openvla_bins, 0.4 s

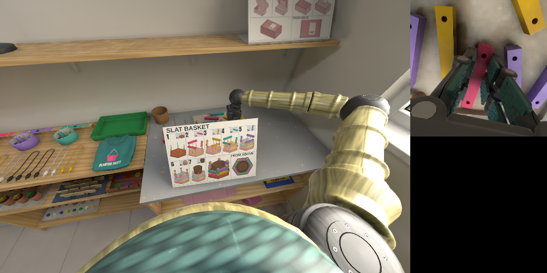R 175 -57 916, 0 69 73, 100 -3 3, 17. Base. Head -20 47. Camera 658, 0 -68 -73

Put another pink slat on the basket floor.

98 106 87 128 126 125 0 128 128 128 128 128
